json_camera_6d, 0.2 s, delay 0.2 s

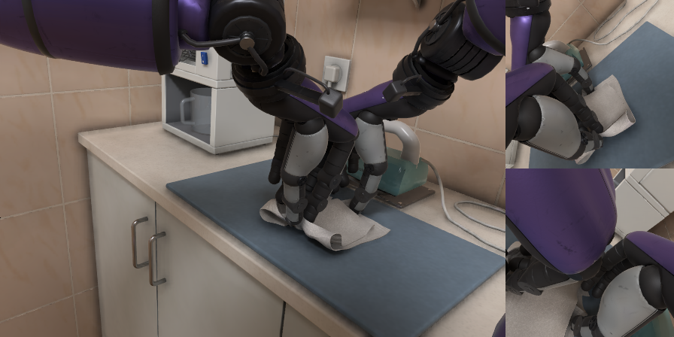R 169 46 801, -5 91 42, -56 -37 74, 53, tips 26 42 217, 37 121 219, 7 122 219, -22 123 213, -48 127 191. L 79 65 680, -14 87 48, -72 24 -65, 0, tips 25 -69 219, 36 -92 220, 7 -88 219, -22 -88 212, -48 -91 192. Camera 1204, 7 -93 -37
{"right": {"position": [0.169, 0.046, 0.801], "rotation": [-0.826, 0.198, -0.528, -0.562, -0.370, 0.740], "gripper": 0.053, "thumb": [0.026, 0.042, 0.217], "index": [0.037, 0.121, 0.219], "middle": [0.007, 0.122, 0.219], "ring": [-0.022, 0.123, 0.213], "little": [-0.048, 0.127, 0.191]}, "left": {"position": [0.079, 0.065, 0.680], "rotation": [0.678, 0.434, -0.593, -0.721, 0.241, -0.649], "gripper": 0.000, "thumb": [0.025, -0.069, 0.219], "index": [0.036, -0.092, 0.220], "middle": [0.007, -0.088, 0.219], "ring": [-0.022, -0.088, 0.212], "little": [-0.048, -0.091, 0.192]}}

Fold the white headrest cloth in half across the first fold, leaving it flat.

{"right": {"position": [0.167, 0.049, 0.805], "rotation": [-0.826, 0.198, -0.528, -0.562, -0.362, 0.744], "gripper": 0.027, "thumb": [0.026, 0.056, 0.218], "index": [0.037, 0.112, 0.219], "middle": [0.007, 0.107, 0.219], "ring": [-0.022, 0.108, 0.213], "little": [-0.048, 0.114, 0.191]}, "left": {"position": [0.079, 0.065, 0.680], "rotation": [0.678, 0.434, -0.593, -0.721, 0.240, -0.650], "gripper": 0.000, "thumb": [0.029, -0.098, 0.208], "index": [0.035, -0.075, 0.214], "middle": [0.008, -0.081, 0.215], "ring": [-0.022, -0.088, 0.212], "little": [-0.048, -0.091, 0.192]}}
